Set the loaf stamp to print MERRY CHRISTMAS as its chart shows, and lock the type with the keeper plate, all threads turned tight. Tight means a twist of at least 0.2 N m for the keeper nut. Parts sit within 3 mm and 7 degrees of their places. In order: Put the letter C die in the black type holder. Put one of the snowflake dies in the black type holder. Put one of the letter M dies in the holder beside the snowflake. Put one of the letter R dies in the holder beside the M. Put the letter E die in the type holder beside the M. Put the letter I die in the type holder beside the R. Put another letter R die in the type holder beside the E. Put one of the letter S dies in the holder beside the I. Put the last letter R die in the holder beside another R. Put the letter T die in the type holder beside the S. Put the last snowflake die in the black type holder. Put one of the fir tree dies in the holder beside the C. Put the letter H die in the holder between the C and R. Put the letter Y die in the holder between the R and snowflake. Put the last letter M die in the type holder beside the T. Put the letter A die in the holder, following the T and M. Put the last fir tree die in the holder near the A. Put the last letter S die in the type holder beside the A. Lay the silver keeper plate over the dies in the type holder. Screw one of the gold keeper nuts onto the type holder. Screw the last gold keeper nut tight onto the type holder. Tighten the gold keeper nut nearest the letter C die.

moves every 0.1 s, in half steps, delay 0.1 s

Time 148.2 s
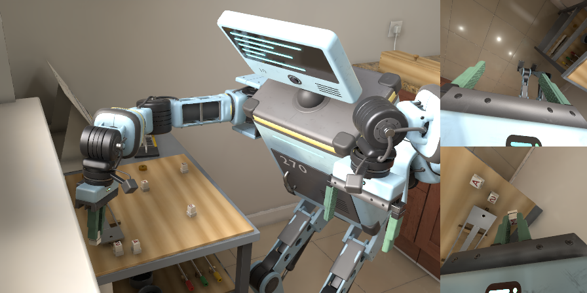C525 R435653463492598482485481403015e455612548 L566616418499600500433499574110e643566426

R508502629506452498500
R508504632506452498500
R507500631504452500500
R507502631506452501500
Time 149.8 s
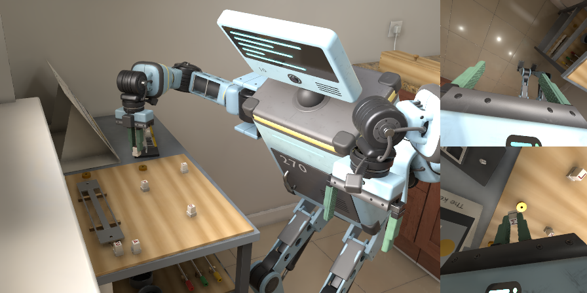C525 R440654576503600494595495470015e478613645 L566616418499600500433499574110e643566426

R505500627502452503500
R504500625502454503500
R505502627503454505500
R505502620500456504500
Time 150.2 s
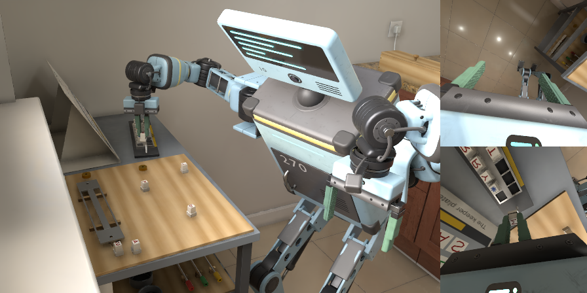C525 R441654604502600495600498505015e497613657 L566616418499600500433499574110e643566426

R505508594500464504500e560508524
R502516567501474502500
R499526536503486501500
R499530513
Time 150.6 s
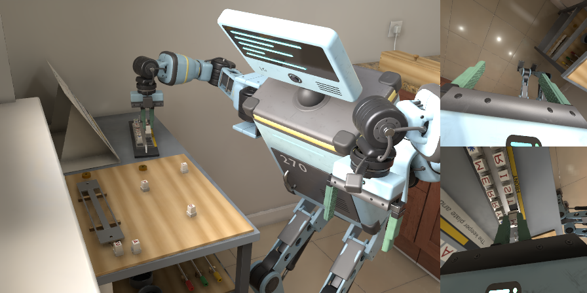C525 R441657619502600495597500525015e507614660 L566616418499600500433499574110e643566426

R500524500
R500514500
R500506500
hold
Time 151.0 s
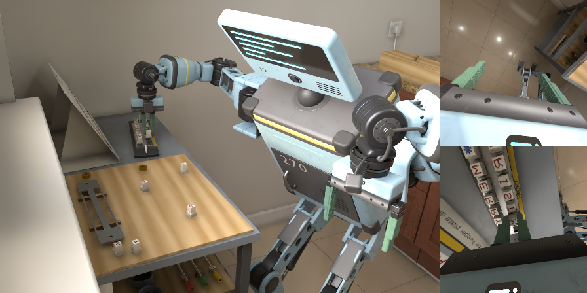C525 R441661620501600496597500525015e507613661 L566616418499600500433499574110e643566426

hold
R499502498
R499506498
R500510500
R500512500
